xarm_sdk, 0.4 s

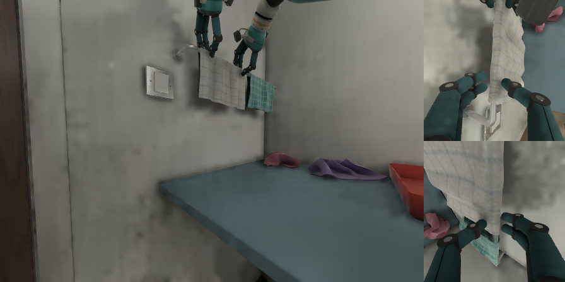R 779 -155 424, 83 18 -53, 44 39 81, 24, tips 0 -22 145, 12 20 147, -12 20 147. L 668 -18 431, 72 0 -70, -60 -51 -62, 24, tips 0 21 145, 12 -20 147, -12 -20 147. Base. Head -3 3. Camera 194 -5 157, 100 -5 -5, -5 -100 0
right.set_servo_cartesian([779.2, -154.9, 423.6, 123.3, 14.0, 111.2])
right.set_gripper_position(165)
right.move_thumb(0.0, -21.8, 145.2)
right.move_index(11.5, 19.8, 146.7)
right.move_middle(-11.5, 19.8, 146.7)
left.set_servo_cartesian([667.8, -18.1, 431.1, -138.5, -21.4, -67.9])
left.set_gripper_position(161)
left.move_thumb(0.0, 20.9, 145.4)
left.move_index(11.5, -20.4, 146.6)
left.move_middle(-11.5, -19.8, 146.9)
base.move(0.0, 0.0, 0.0)
head.move(-2.9, 2.8)

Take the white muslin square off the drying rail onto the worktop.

right.set_servo_cartesian([779.2, -155.0, 423.7, 123.3, 14.0, 111.2])
right.set_gripper_position(84)
right.move_thumb(0.0, -15.8, 145.2)
right.move_index(11.5, 12.4, 146.7)
right.move_middle(-11.5, 12.5, 146.8)
left.set_servo_cartesian([667.7, -18.2, 431.1, -138.5, -21.4, -67.9])
left.set_gripper_position(67)
left.move_thumb(0.0, 13.5, 145.4)
left.move_index(11.5, -13.0, 146.7)
left.move_middle(-11.5, -11.2, 146.9)
head.move(-2.8, 2.9)
